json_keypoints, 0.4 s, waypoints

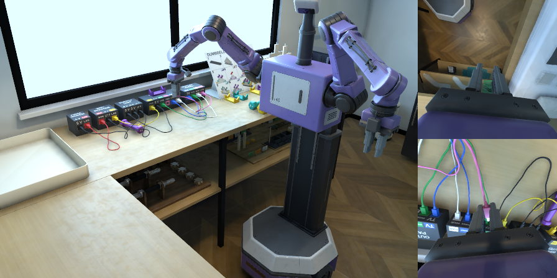R 273 -636 134, 2 -3 -100, 92 40 0, 15. L 330 486 276, 0 0 -100, 0 100 0, 24. Base. Camera 1337 915 801, -57 -69 -45, -77 64 0
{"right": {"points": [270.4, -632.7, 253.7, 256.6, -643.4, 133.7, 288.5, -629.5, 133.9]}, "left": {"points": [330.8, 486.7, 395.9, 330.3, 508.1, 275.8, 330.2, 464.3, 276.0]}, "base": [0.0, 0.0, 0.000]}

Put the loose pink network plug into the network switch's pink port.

{"right": {"points": [255.4, -686.9, 207.7, 246.0, -692.4, 87.7, 266.0, -692.3, 87.8]}, "left": {"points": [330.3, 486.3, 396.4, 330.0, 507.8, 276.4, 329.9, 464.1, 276.5]}}
